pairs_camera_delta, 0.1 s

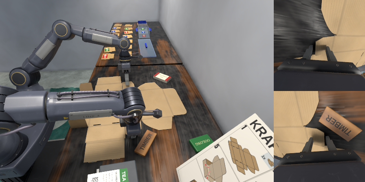R -18 160 614, -1 57 82, 12 82 -57, 45. L -59 -55 895, 5 93 36, 10 35 -93, 45. Base. Camera 1307, -2 -79 -61

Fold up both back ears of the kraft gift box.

R: position x=-1 y=-15 z=-1 rotation rx=+5.6 ry=-0.4 rz=+0.4 | L: position x=+1 y=-4 z=-15 rotation rx=-6.0 ry=+0.4 rz=-0.5 | base forward=+0 left=+0 turn_left=+0.0
